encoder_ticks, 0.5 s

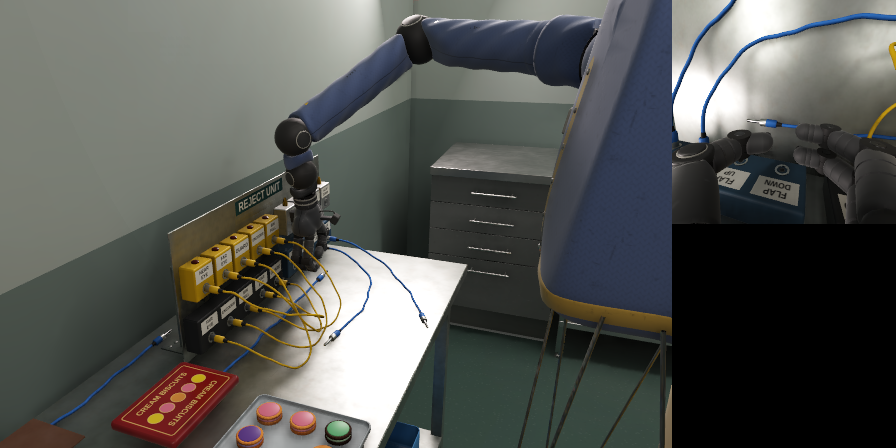R joints 96 36 -122 99 -72 -5 62, 750 -307 75, -1 -21 -98, 0 98 -21, 24, tips 0 -24 159, 15 22 160, -15 23 160. Torso joints 851. Base. Camera 149 938 689, 37 -86 -35, -92 -39 -2
3137,2459,661,3172,1225,1986,2752,24,0,-24,159,15,22,160,-15,23,160,851,0,0,2048

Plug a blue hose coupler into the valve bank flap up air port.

3107,2442,664,3151,1241,1969,2754,24,0,-24,159,15,23,160,-15,24,160,852,0,0,2049
